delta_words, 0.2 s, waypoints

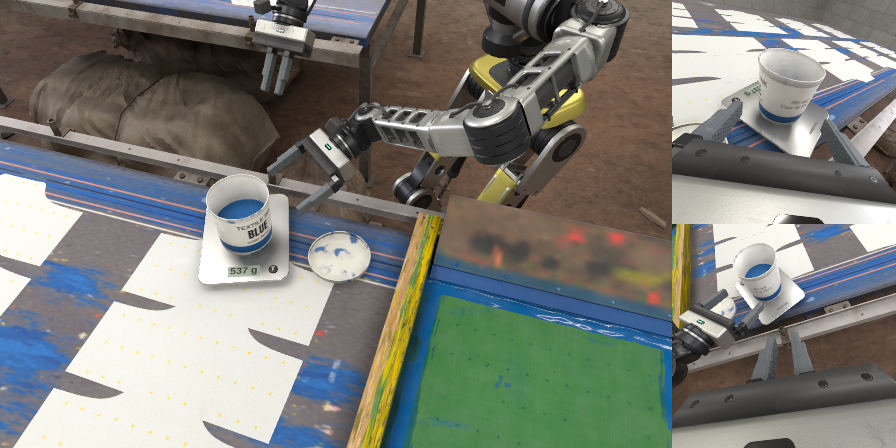R -146 667 929, -27 72 -64, -92 0 39, 20. L -113 762 738, -80 34 -49, -52 0 85, 110. Camera 858, -2 76 65, 100 3 0

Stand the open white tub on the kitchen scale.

R right 0 L right 14 up 26 away 9 tipaway 0
